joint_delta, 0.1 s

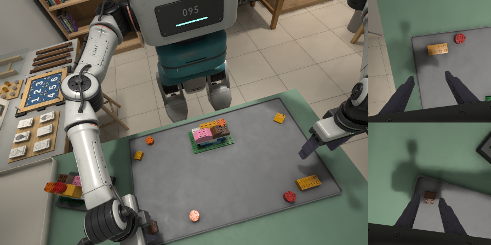R joints 90 19 -112 32 -71 79 92, 641 -290 831, -1 0 -100, -99 -16 1, 47. L joints 102 38 -111 75 102 -79 37, 558 263 882, 0 0 -100, 4 -100 0, 79. Torso joints 322. Base. Camera 718 -96 1470, -54 -1 -84, 21 97 -15

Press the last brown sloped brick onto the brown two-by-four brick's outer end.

R496499500499499496500500 L501499500501499501500500 B500500500
